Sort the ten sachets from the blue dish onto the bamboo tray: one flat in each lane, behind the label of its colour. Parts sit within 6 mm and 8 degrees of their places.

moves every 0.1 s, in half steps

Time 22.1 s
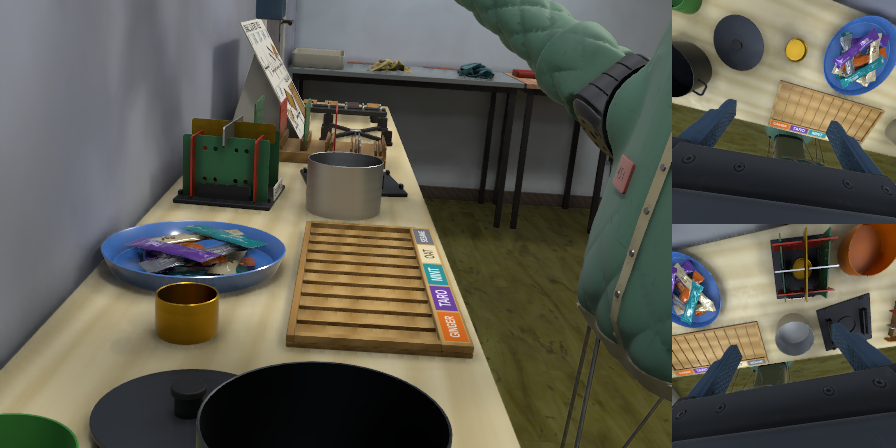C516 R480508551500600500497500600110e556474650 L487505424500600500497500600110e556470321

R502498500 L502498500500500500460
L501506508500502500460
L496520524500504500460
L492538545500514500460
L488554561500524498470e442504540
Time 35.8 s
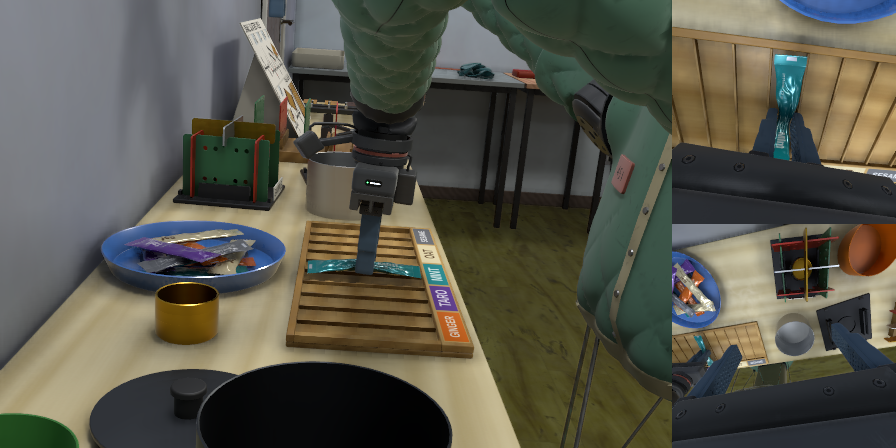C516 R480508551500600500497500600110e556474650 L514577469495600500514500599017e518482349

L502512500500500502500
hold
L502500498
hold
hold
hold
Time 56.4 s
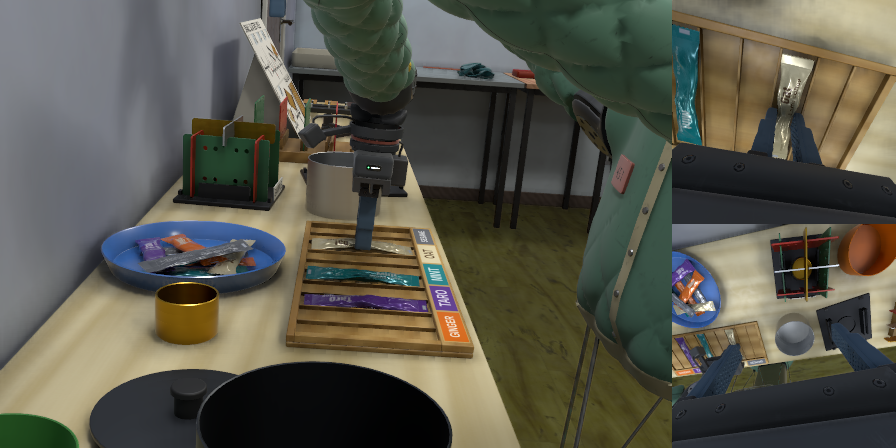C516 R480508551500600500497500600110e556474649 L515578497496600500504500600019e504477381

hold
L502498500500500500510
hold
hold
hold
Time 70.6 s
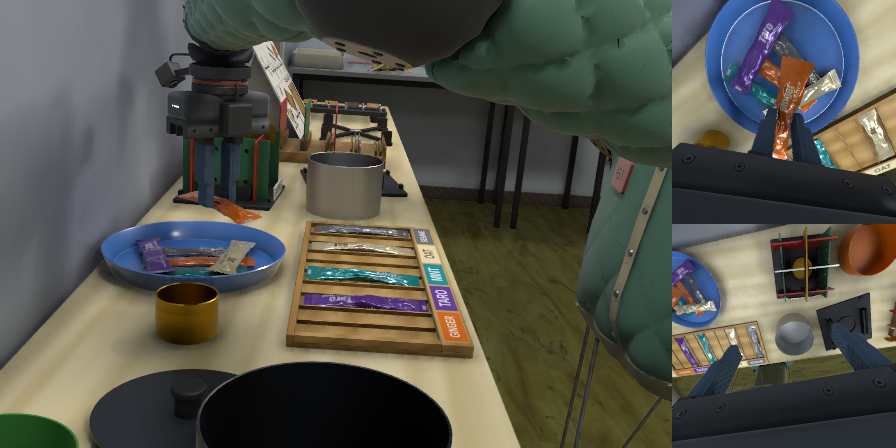C516 R480508551500600500497500600110e556474650 L471561471499600499575501566019e511492353

L572496429498464500500e546494437
L572496429498464500500e548498437
L570498429496464500500e548498439
L572498429496464500500e552500439
L570500431498466500500e555504441
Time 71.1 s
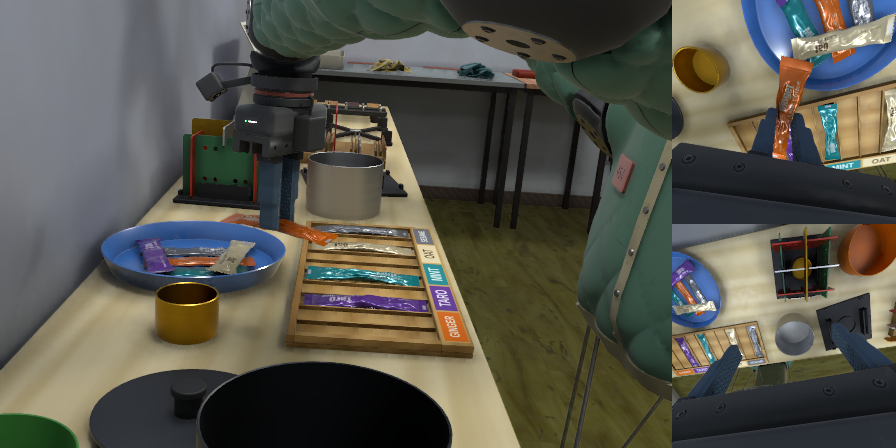C516 R480508551500600500497500600110e556474650 L488561454499600497551503586019e526490334

L572500429498464500500
L572506429496464500500
L566514435496466500500
L559524442498468500500e550520453
L548532451498472500500
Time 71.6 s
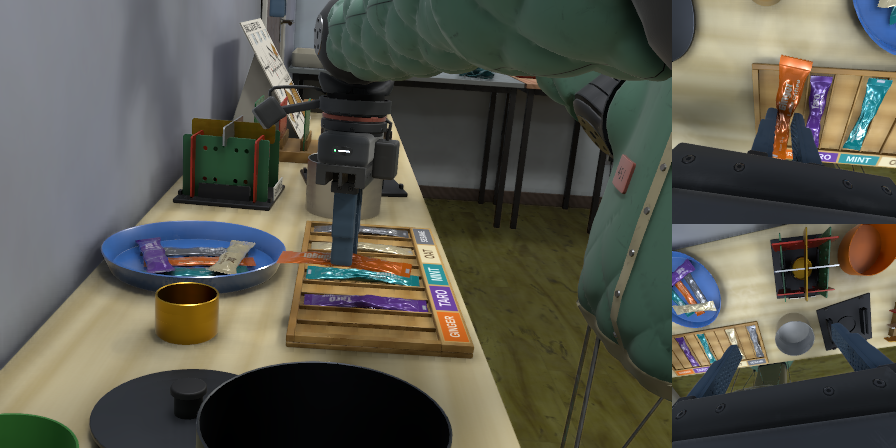C516 R480508551500600500497500600110e556474650 L508564435499600494518506598019e543493318

L535540465498480500500
L522546478498486498500
L511544491
L506536497e488516503
L502524500
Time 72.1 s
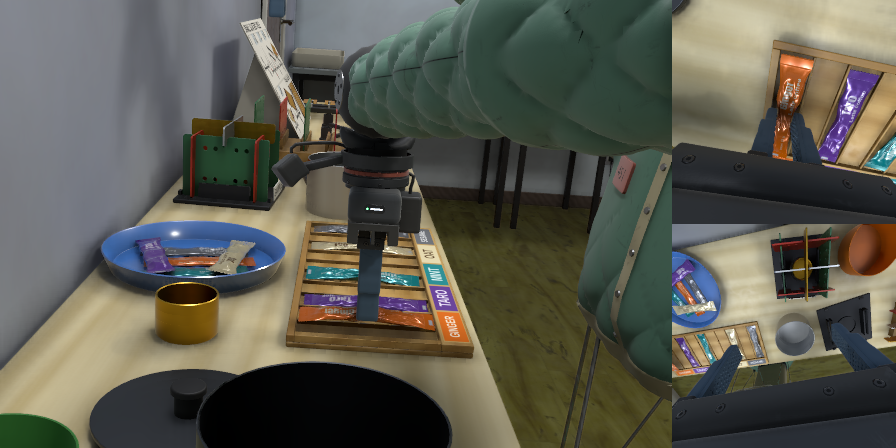C516 R480508551500600500497500600110e556474650 L513575429501600493507507600019e546499314

L502516500
L502508500
hold
hold
hold
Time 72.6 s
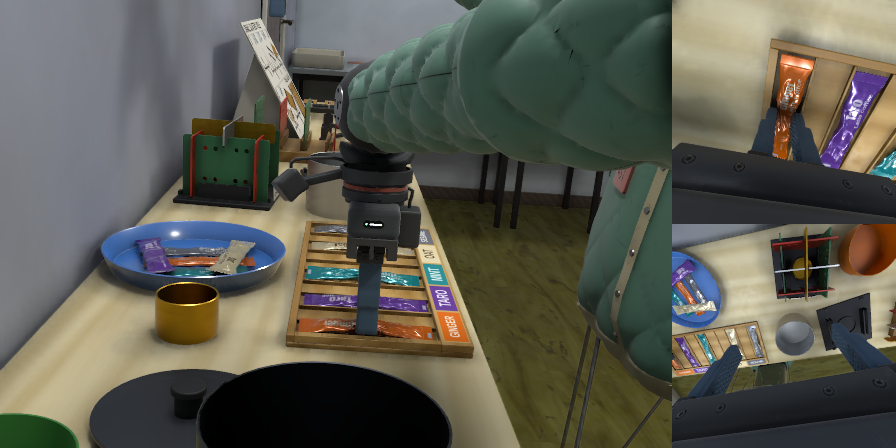C516 R480508551500600500497500600110e556474650 L513579429501600493507507600019e545500314

hold
hold
hold
hold
hold
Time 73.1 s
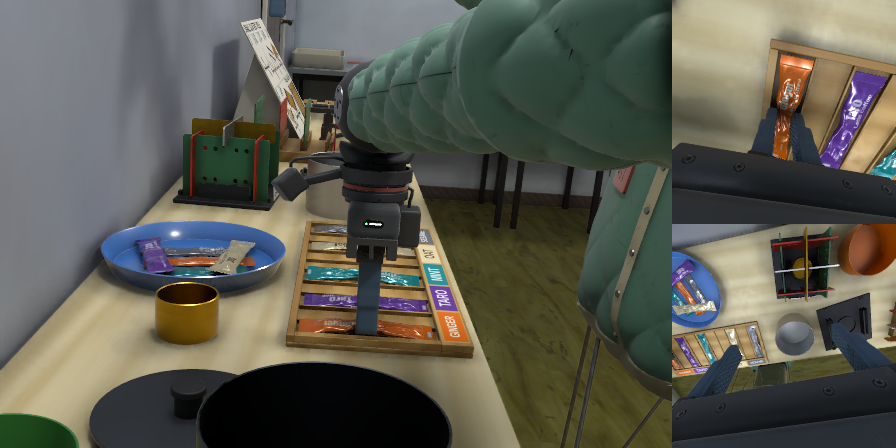C516 R480508551500600500497500600110e556474650 L513579429501600493507507600019e545500314

hold
hold
hold
hold
hold
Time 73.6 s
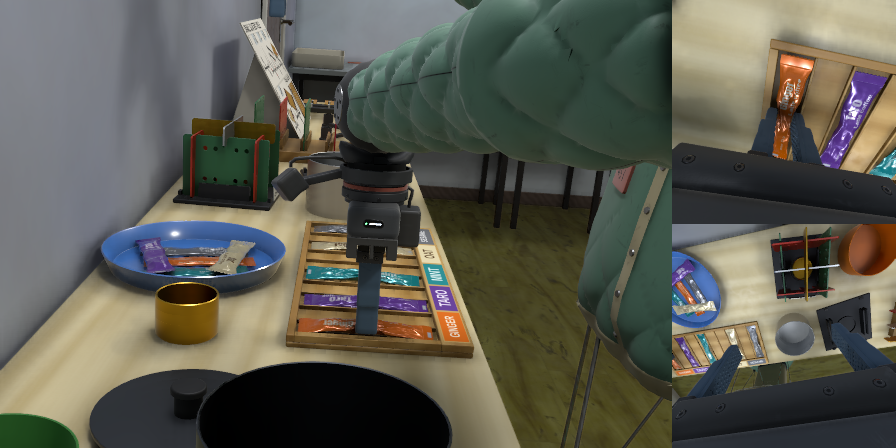C516 R480508551500600500497500600110e556474650 L513579429501600493507507600019e545500314

hold
hold
hold
hold
L502496500500500502510
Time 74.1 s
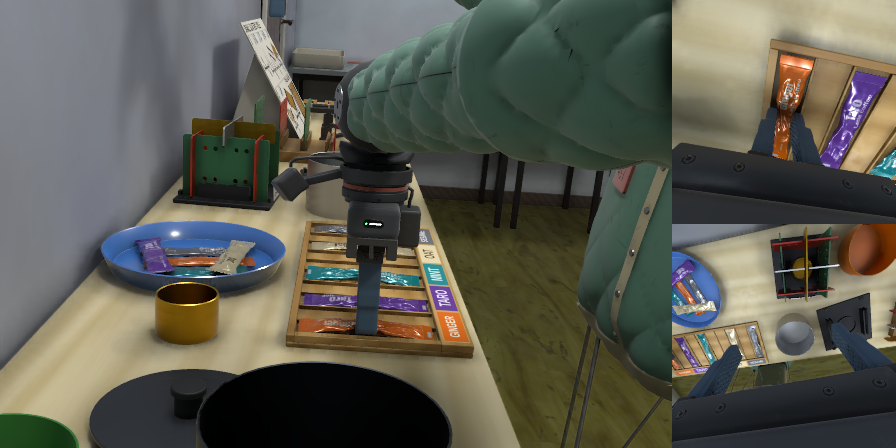C516 R480508551500600500497500600110e556474650 L513579429501600493507507600019e545500314

hold
hold
hold
L502488500
L500470500500498500500
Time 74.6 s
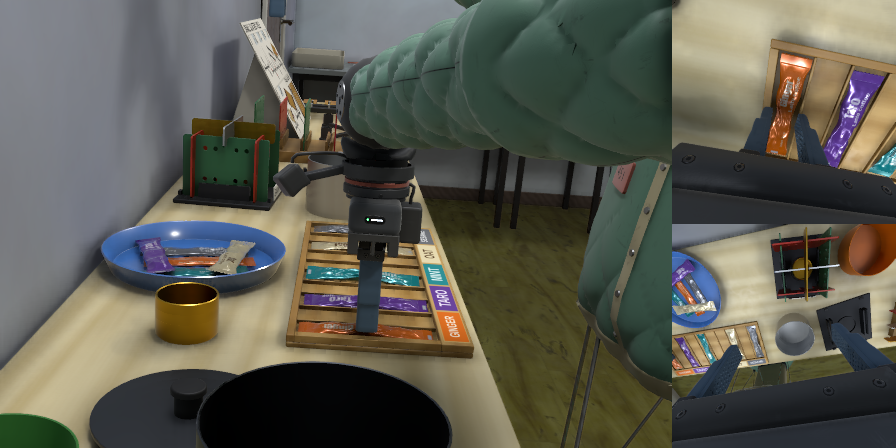C516 R480508551500600500497500600110e556474650 L513577429500600493507507600029e546499314

L496452504500490500500
L491442513502480502500e496470516
L484446522502470502500e488464521
L479456530500466502500
L473468537500464504500
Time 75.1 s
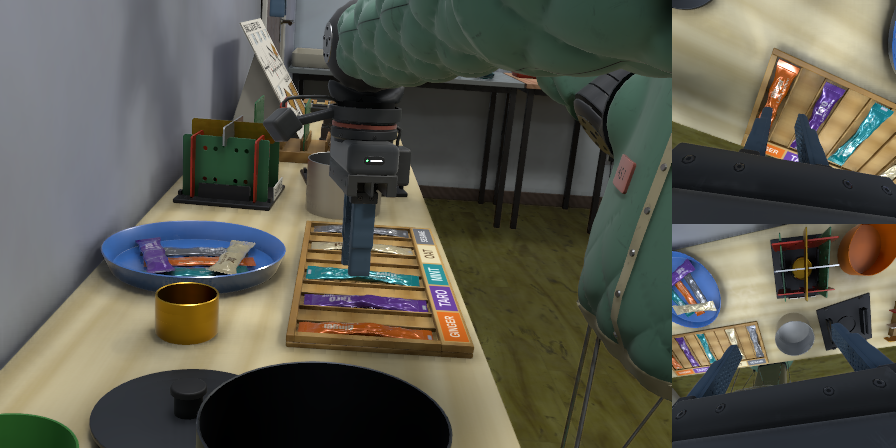C516 R480508551500600500497500600110e556474650 L508564435500600494483506598029e544491318

L472476539502464504500
L470482539502464504500
L470488541502464504500e460478544
L470490543502464504500
L470492541502464502500
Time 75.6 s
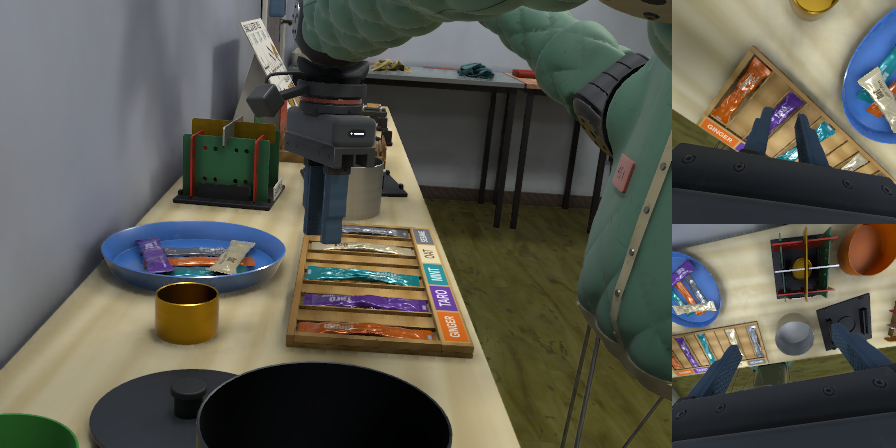C516 R480508551500600500497500600110e556474650 L500561446499600495450504587029e535485328

L470496539502464502500
L468498539500464504500
L468498541500464504500e464484546
L470498541502466504500e468484547
L470496541502466504500
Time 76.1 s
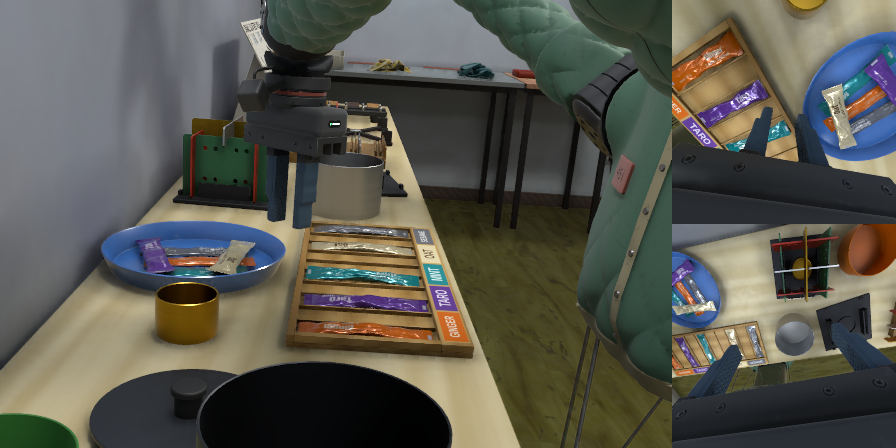C516 R480508551500600500497500600110e556474650 L491561457499600496426502567029e526480340

L470496539502464504500
L470498539502464504500
L468498541502464504500
L468498541502466504500
L468498541500464504500e471488551
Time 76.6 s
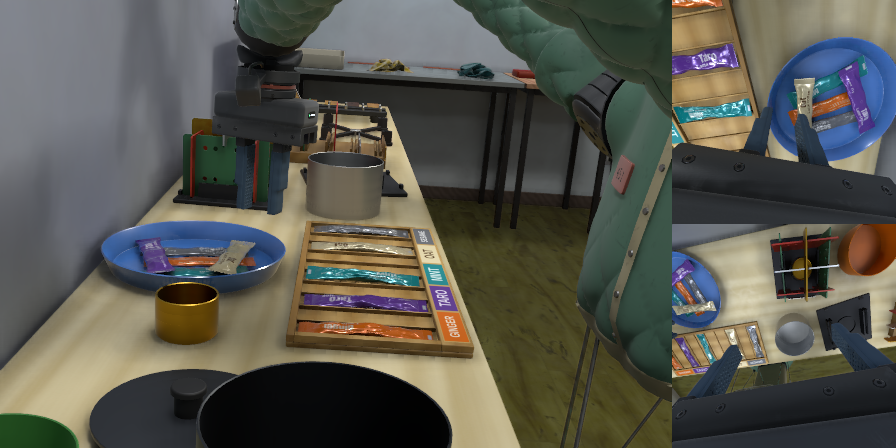C516 R480508551500600500497500600110e556474650 L481561470497600497407498536029e518477352

L470498539500464504500e471488553
L468498541502464504500e471492553
L470500541502470504500
L473504537502480504500
L480504524500488502500
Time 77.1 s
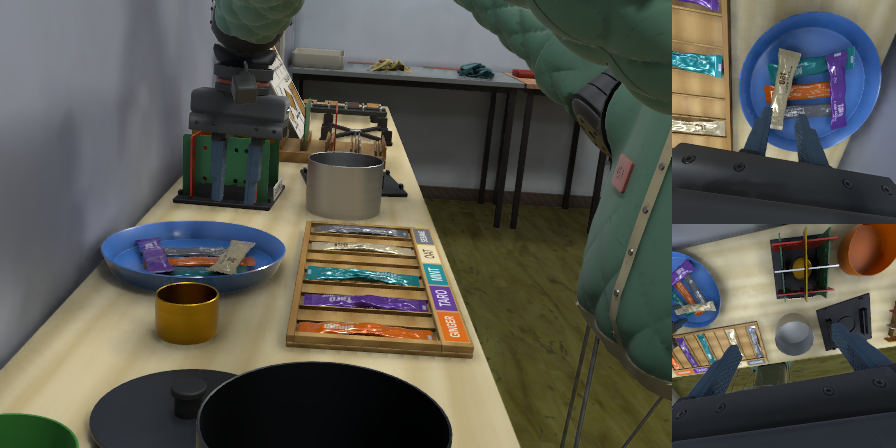C516 R480508551500600500497500600110e556474650 L473562481495600496401496510029e512474365

L493500509
hold
hold
L502496498
L502500498502500500512
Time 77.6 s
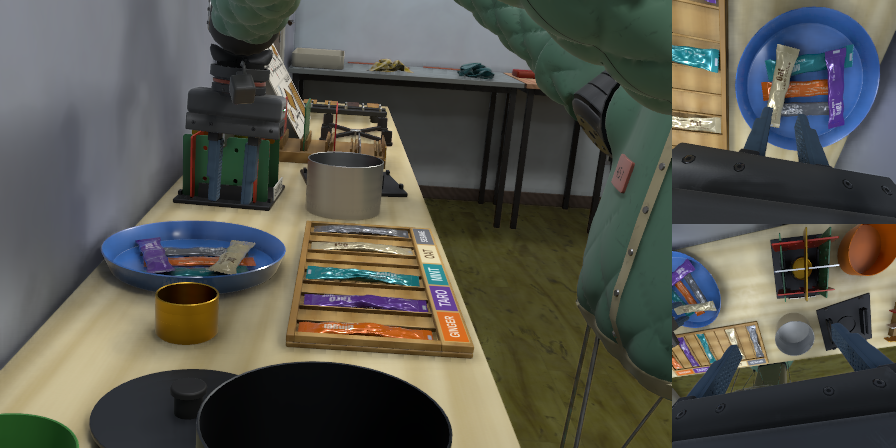C516 R480508551500600500497500600110e556474650 L472562481495600496400496509029e511474367

L509514493502500502500
L517530486500502504500
L517544484500502504500
L511554487502502504500e490526497
L505550491502500504500
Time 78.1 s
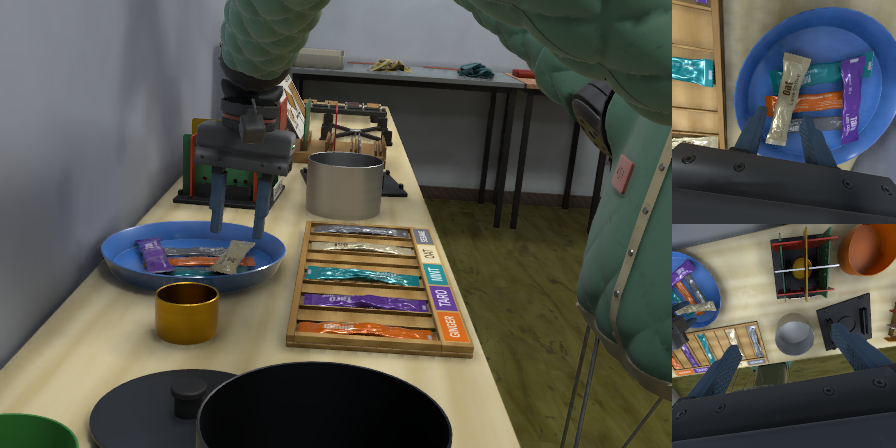C516 R480508551500600500497500600110e556474650 L475571479493600497401493510041e511477364

L502538496500500502500
L502528498
L500520498
hold
L502500498
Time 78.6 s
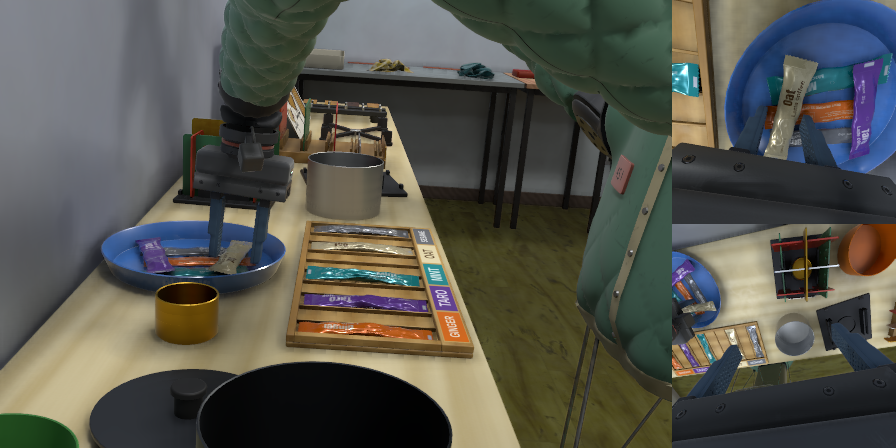C516 R480508551500600500497500600110e556474650 L474579478492600497401492510041e509481365

hold
hold
L502496498500500500478
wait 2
L502498500
L502496500
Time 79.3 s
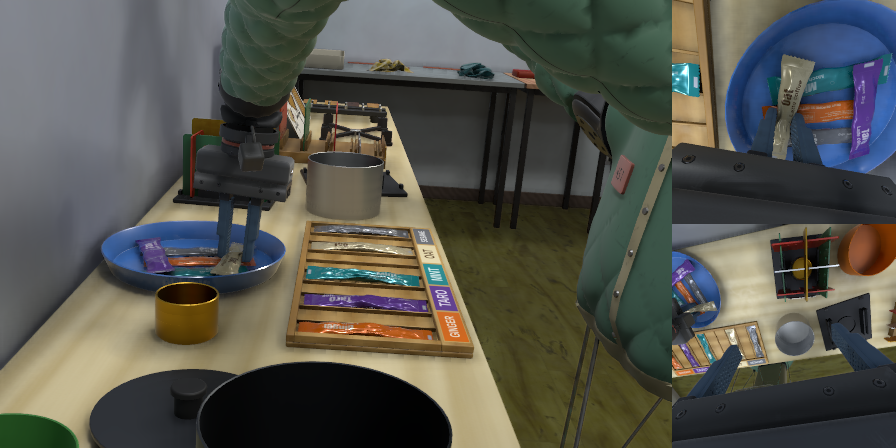C516 R480508551500600500497500600110e556474650 L474579478492600497401492510019e509481365

L502486500
L502474498
L504462498502500496500
L504452500503500492500
L504452500505500489500e504498496
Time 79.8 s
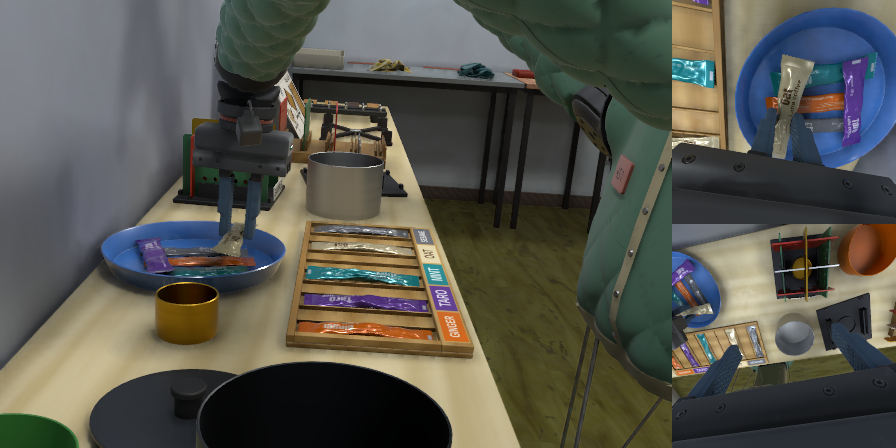C516 R480508551500600500497500600110e556474650 L475572478495600498401495510019e511479363

L504458500503500490500
L504474500501500494500
hold
hold
hold
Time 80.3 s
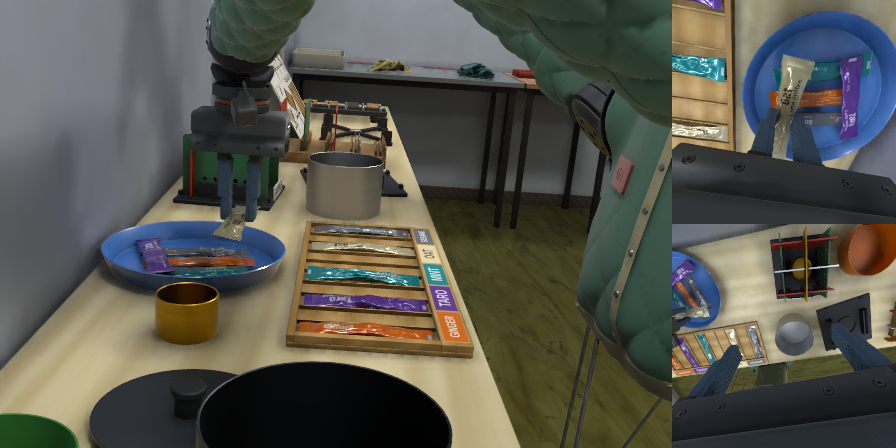C516 R480508551500600500497500600110e556474650 L475566479500600500400500510019e512478362

hold
hold
hold
hold
hold
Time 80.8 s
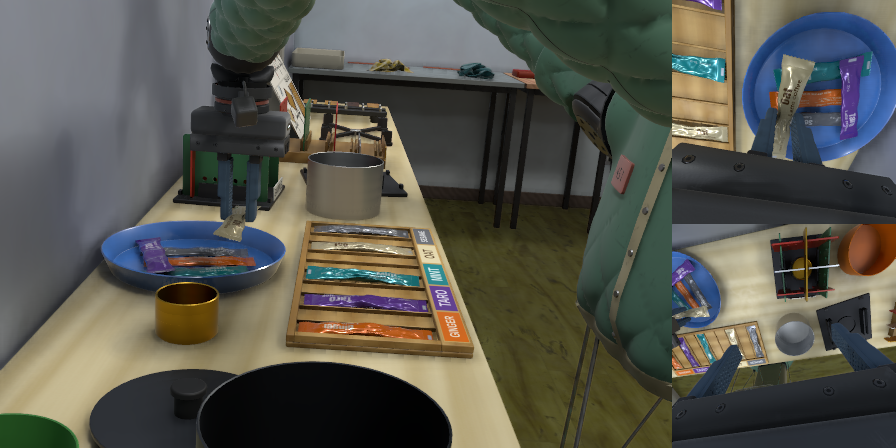C516 R480508551500600500497500600110e556474650 L475566479500600500400500510019e512478362

hold
hold
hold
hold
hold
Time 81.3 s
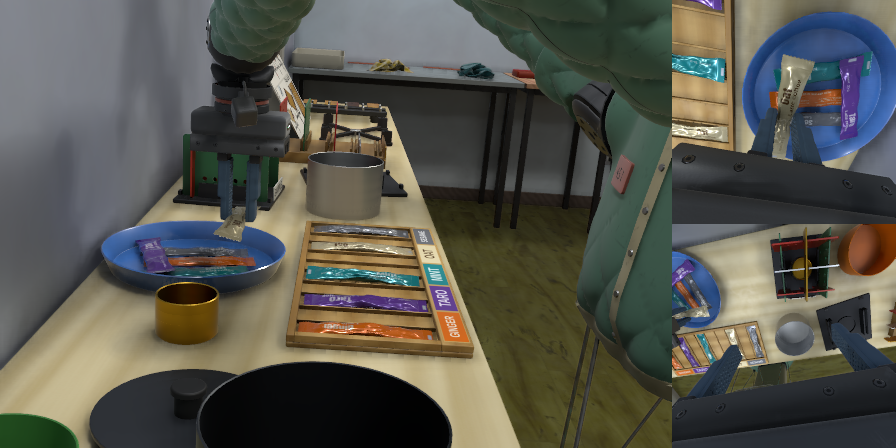C516 R480508551500600500497500600110e556474650 L475566479500600500400500510019e512478362

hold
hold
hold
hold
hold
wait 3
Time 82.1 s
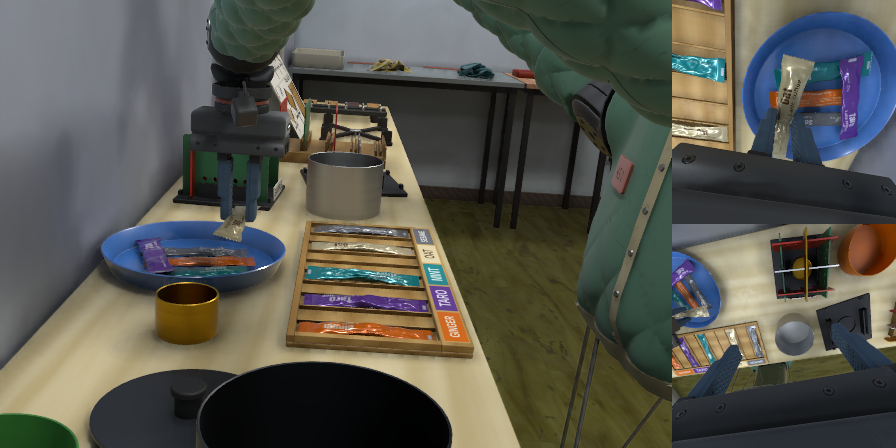C516 R480508551500600500497500600110e556474650 L475566479500600500400500510019e512478362

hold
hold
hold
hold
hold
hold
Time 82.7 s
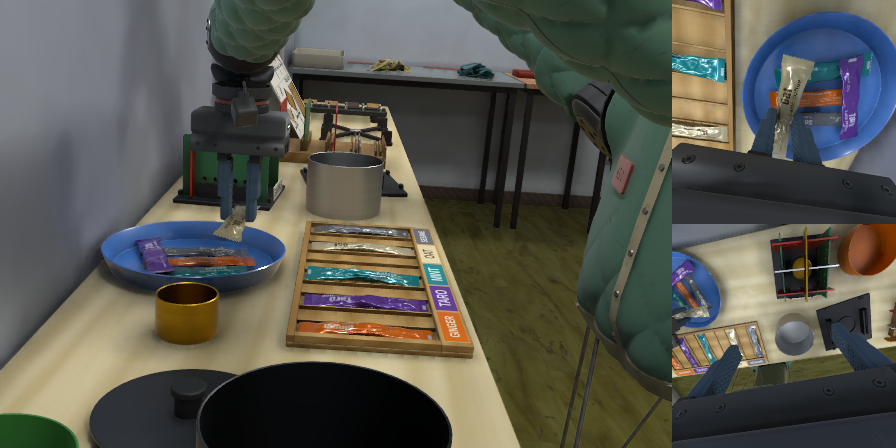C516 R480508551500600500497500600110e556474650 L475566479500600500400500510019e512478362

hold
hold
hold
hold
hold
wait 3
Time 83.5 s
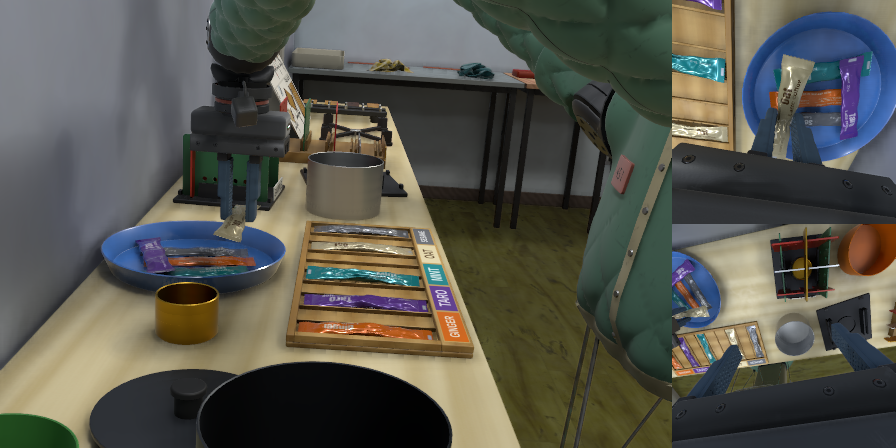C516 R480508551500600500497500600110e556474650 L475566479500600500400500510019e512478362

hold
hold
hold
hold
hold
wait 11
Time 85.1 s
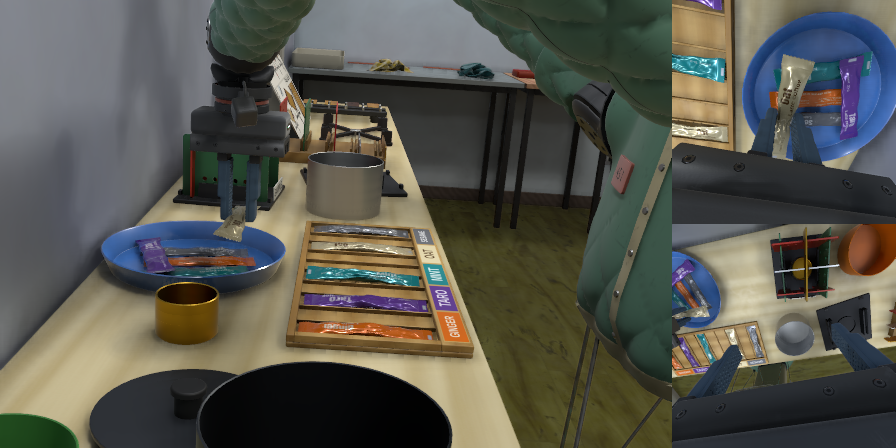C516 R480508551500600500497500600110e556474650 L475566479500600500400500510019e512478362

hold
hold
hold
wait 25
L506480499500502500500
L514464501500506500500
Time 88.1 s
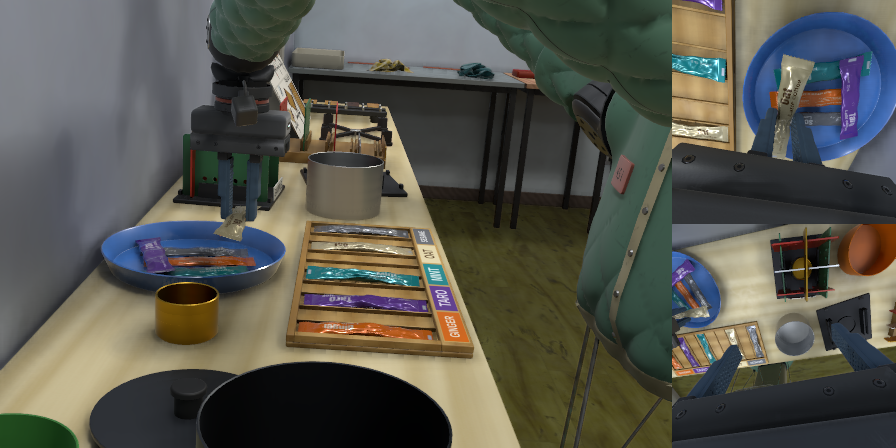C516 R480508551500600500497500600110e556474650 L475565479500600500401500510019e512477362

L528468503500518500500
L541482508500532500500
L545492510500538500500e494504505
L541496508500538502500
L539496508500538502500
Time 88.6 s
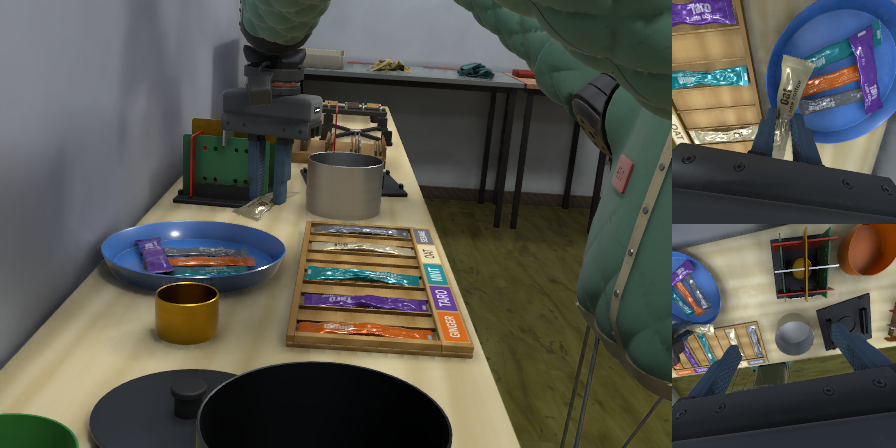C516 R480508551500600500497500600110e556474650 L485561481499600500407499537019e513476361

L539498506498538500500
L539496506498538500500
L541496508500536500500e493508507
L541498508500538500500e493506507
L541498508500538502500
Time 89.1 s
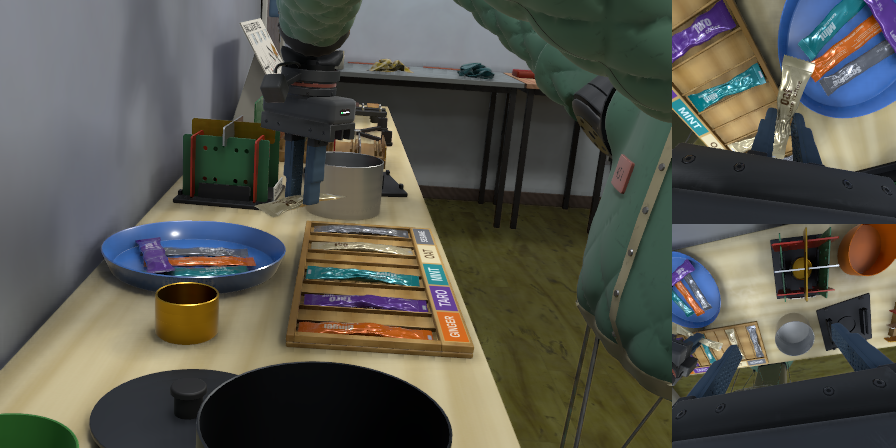C516 R480508551500600500497500600110e556474650 L495561483498600499426499568019e512477362

L539500508500538502500
L539502506500538500500
L539504506498538500500
L539508508498538500500e487512511
L537510509500538500500e489512511
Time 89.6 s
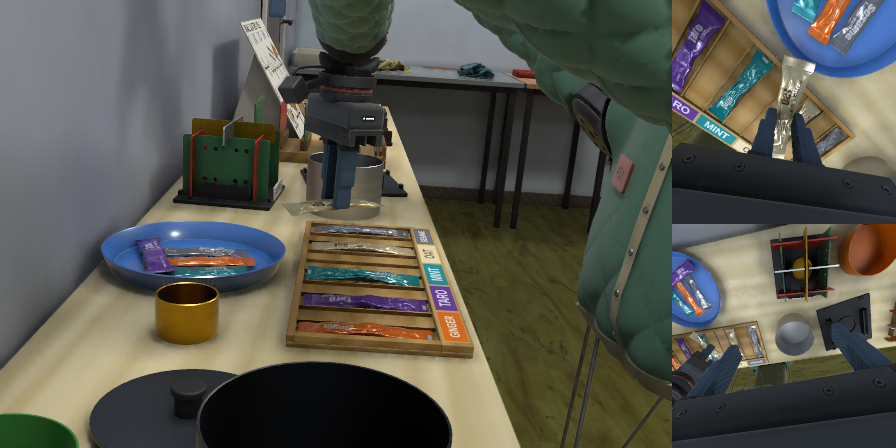C516 R480508551500600500497500600110e556474650 L504562486497600499452499588019e511478364

L535514507500536500500
L533520505500538502500
L529526505500538502500
L524534504500538500500
L516538502498534500500e481530512
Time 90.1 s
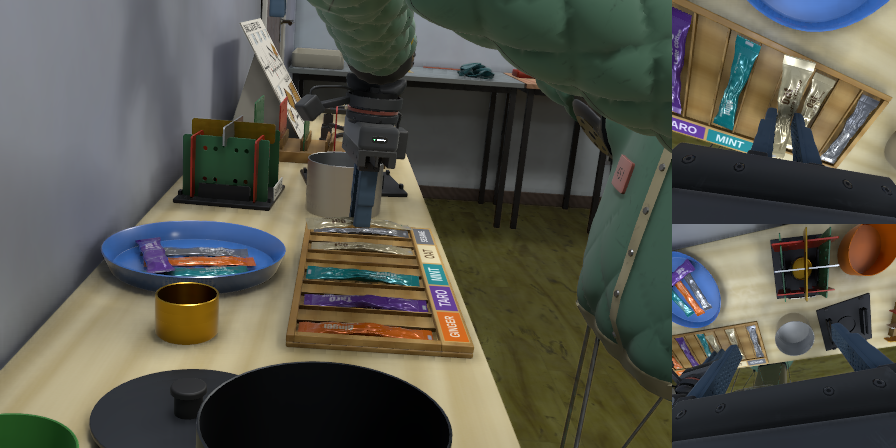C516 R480508551500600500497500600110e556474650 L513568488495600500486499599019e507484366

L510540499498522500500e483526510
L504538500e485526507
L502528498502502500500
L502518498
L502508498
